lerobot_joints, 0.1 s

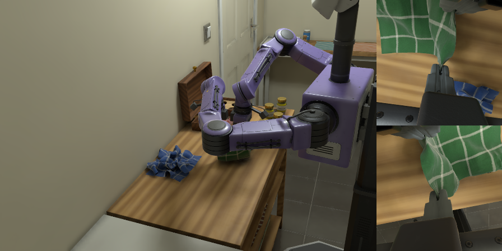R joints 120 -1 71 98 -40 -85 106, 371 96 925, 6 -5 -100, 14 -99 5, 2. L joints 88 40 97 105 -48 -116 -69, 470 109 926, -5 -6 -100, -13 99 -5, 2. Torso joints 689. Base. Camera -167 1277 1642, 50 -74 -45, -85 -53 -7
{"right_j1.pos": 119.9, "right_j2.pos": -1.4, "right_j3.pos": 71.0, "right_j4.pos": 97.8, "right_j5.pos": -39.7, "right_j6.pos": -84.9, "right_j7.pos": 106.3, "right_grip.pos": 3, "left_j1.pos": 87.8, "left_j2.pos": 39.8, "left_j3.pos": 97.2, "left_j4.pos": 104.7, "left_j5.pos": -47.8, "left_j6.pos": -115.6, "left_j7.pos": -68.8, "left_grip.pos": 3, "t1.pos": 688.9, "forward.pos": 0.0, "left.pos": 0.0, "turn_left.pos": 0.0}

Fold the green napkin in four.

{"right_j1.pos": 116.8, "right_j2.pos": -6.5, "right_j3.pos": 69.5, "right_j4.pos": 94.0, "right_j5.pos": -42.7, "right_j6.pos": -82.2, "right_j7.pos": 106.8, "right_grip.pos": 4, "left_j1.pos": 83.6, "left_j2.pos": 44.1, "left_j3.pos": 97.4, "left_j4.pos": 107.1, "left_j5.pos": -52.4, "left_j6.pos": -113.2, "left_j7.pos": -72.4, "left_grip.pos": 0, "t1.pos": 688.5, "forward.pos": 0.0, "left.pos": 0.0, "turn_left.pos": 0.0}
